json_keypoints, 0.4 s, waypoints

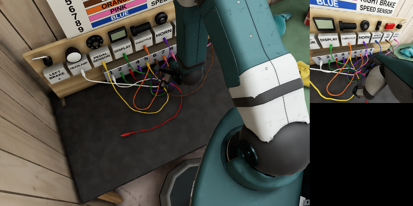R 376 -264 209, 43 24 -87, 8 -97 -22, 12, tips 17 27 107, 17 67 108, 7 43 74. Base. Camera 188 181 990, 21 -39 -90, -92 -39 -4
{"arm": {"points": [323.5, -292.2, 313.7, 374.2, -248.0, 213.0, 376.9, -279.5, 205.8], "thumb": [17.5, 27.5, 106.6], "index": [17.2, 66.8, 107.9], "middle": [6.6, 43.2, 73.6]}, "base": [0.0, 0.0, 0.000]}

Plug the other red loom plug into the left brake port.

{"arm": {"points": [376.8, -176.7, 306.7, 412.9, -127.6, 202.1, 428.7, -155.9, 199.3], "index": [17.2, 66.6, 107.8], "middle": [6.6, 43.1, 73.5]}, "base": [0.2, -0.1, 0.000]}
